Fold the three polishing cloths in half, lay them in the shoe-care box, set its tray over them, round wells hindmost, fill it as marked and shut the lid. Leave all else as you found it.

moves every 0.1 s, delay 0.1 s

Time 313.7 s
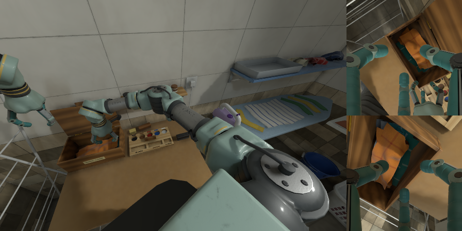C543 R410632348480597515529521406055t500465647i531518647m469518647e492563341 L363585336469595509472482594055t500535647i531482647m469482647e394528260 E462542

Re498500497 L502493498e503499506
Le503500506
hold
hold
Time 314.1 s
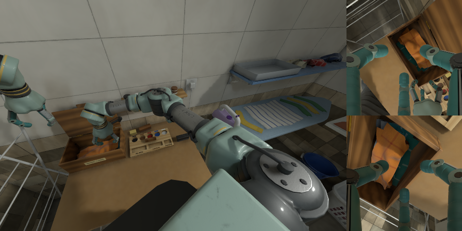C543 R410635348480597515529521406055t500465647i531518647m469518647e492565341 L363586336469595509472482594055t500535647i531482647m469482647e394529260 E462542

hold
L504495493
L507491487
L512485478501500499500
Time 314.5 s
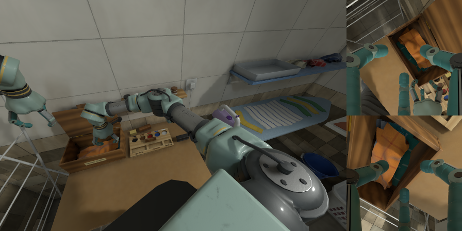C543 R410635348480597515529521406055t500465647i531518647m469518647e491565341 L364585335469595509472482594055t500535647i531482647m469482647e393528258 E462542

L516481471
L519477464502500498500
L521475459
L522475455502500498500
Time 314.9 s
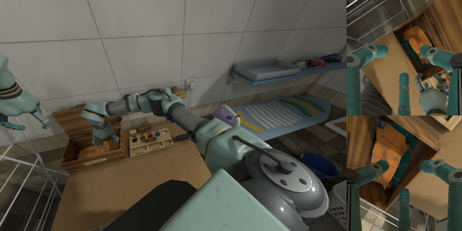C543 R410635348480597515529521406055t500465647i531518647m469518647e492565341 L369579326470595511472480594055t500535647i531482647m469482647e386520246 E462542

R502498499 L522475454501501498500i499500500
L521476454501501498500
L520477454501501498500
L520478453501500497500
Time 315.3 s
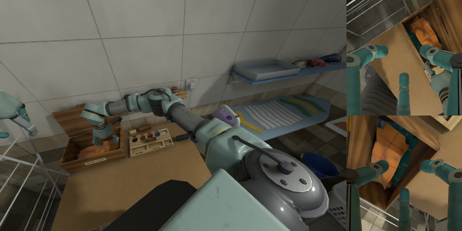C543 R410635349480597515529521406055t500465647i531518647m469518647e492565341 L376571310472595513472479594055t500535647i530482647m469482647e381514230 E462542

L519479453501500497500
L519479452501500498500
L518480452501500498500
L518482452501500498500
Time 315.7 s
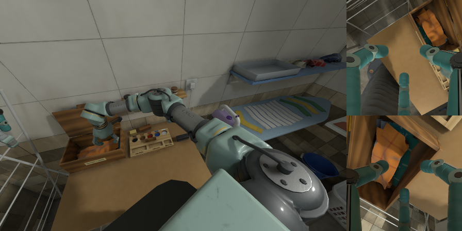C542 R410635349480597515529521406055t500465647i531518647m469518647e492565341 L382564294474595515472477593055t500535647i530482647m469482647e378510215 E462542

L517483452501501497500
L516483451501501497500
L515483450501500497500
L515485450501500497500
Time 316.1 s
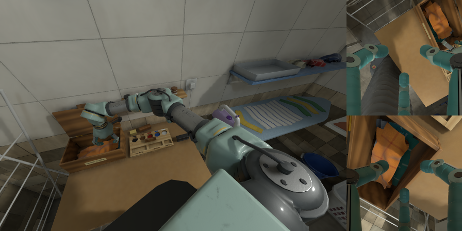C542 R410635349480597515529521406055t500465647i531518647m469518647e492565341 L387559277477596517472476593055t500535647i530482647m469482647e377510199 E462542

L515485450501500497500
L514486449501501497500
L513486449501501497500
L512488452501500497500
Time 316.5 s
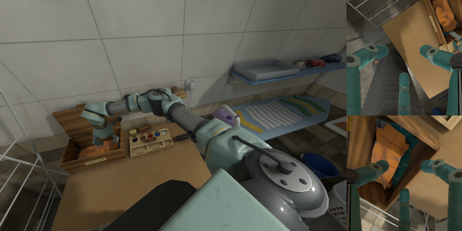C542 R410635349480597515529521406055t500465647i531518647m469518647e492565341 L392554260480596520472475593055t500535647i530482647m469482647e377512183 E462542

L511490458501500497500
L509493467
L507495476
L504496486499500499500
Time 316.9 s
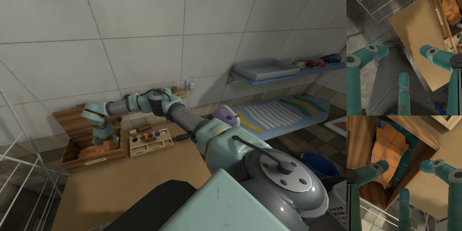C542 R410635349480597515529521406055t500465647i531518647m469518647e492565342 L395551246483596521471475592055t500535647i530482647m469482647e378516172 E462542

L503497494
hold
hold
hold
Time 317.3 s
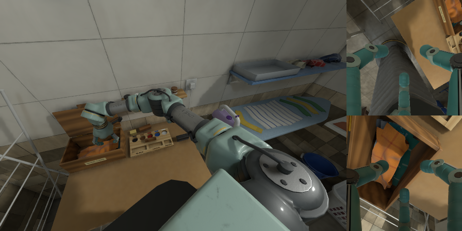C542 R410635349480597515529521406055t500465647i531518647m469518647e492565341 L395551243484597520471476593055t500535647i530482647m469482647e378517171 E462542

hold
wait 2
L502499501
hold
hold
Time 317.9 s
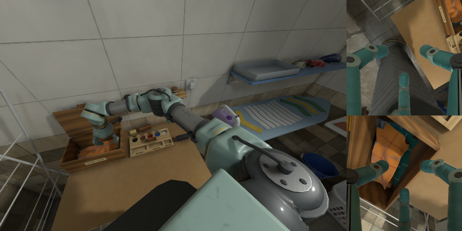C542 R410635349480597515529521406055t500465647i531518647m469518647e491565342 L395551244484597520471476593055t500535647i530482647m469482647e378517171 E462542

L502498500
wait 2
R503498500
R505498501 B501501502
R509498503 B502502504
R512499505500501500500 B502503506
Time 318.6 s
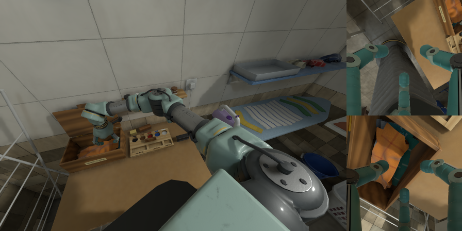C542 R410634349480597515529521406055t500465647i531518647m469518647e492565342 L395551244484597520471476593055t500535647i530482647m469482647e378517171 E462542

R515499507500502500500 L501499500 B503505508
R519499508500503500500 B503506511
R522498508500503500500 B504506513
R526499510500503500500 B505507514
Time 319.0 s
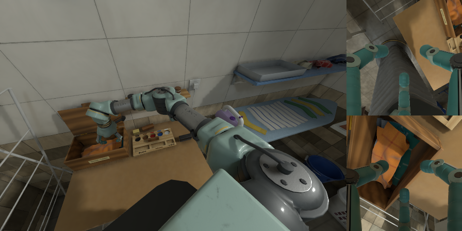C542 R415635352480597516526521406055t500465647i531518647m469518647e497565345 L395551244484597520471476593055t500535647i530482647m469482647e378517170 E462542

R530498511500503501500 B505508514
R531499512500504500500 B505508515
R532499511500504500500 B506509517
R533498511500504500500 B506509517
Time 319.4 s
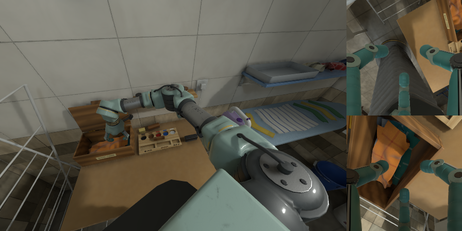C542 R425635356480597517522521405055t500465647i531518647m469518647e505564350 L395551244484597520471476593055t500535647i530482647m469482647e378517170 E462542

R533499511499504500500 B506509517
R534499511499505500500 B506509517
R533499510500504500500 B506509516
R532499510500504500500 B505508515
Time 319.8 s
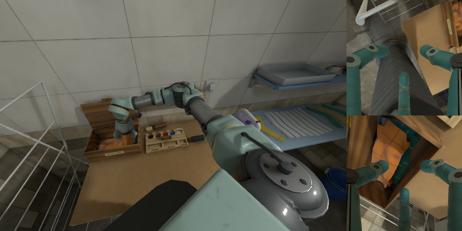C542 R436635360481597517517521404055t500465647i531518647m469518647e517564354 L395551244484597520471476593055t500535647i530482647m469482647e378517170 E462542

R530499509500504500500 B505507515
R528498508 B504507514
R525499506500503500500 B504506512
R522499505500503500500 B503505509
